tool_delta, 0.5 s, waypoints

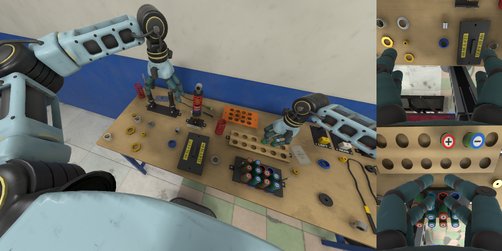R 385 509 283, -1 100 -1, 94 0 -33, 14, tips 19 -15 131, 19 15 131, -19 15 131, -19 -15 131. L -93 331 397, 0 100 0, 95 0 -32, 112, tips 19 66 131, 19 -66 131, -19 -66 131, -19 66 131. Base. Camera 1447, 0 81 58, 100 0 0

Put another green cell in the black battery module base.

R564518551500501499501t500501500i500500500m500500500r500500500 L500500500 B500500500
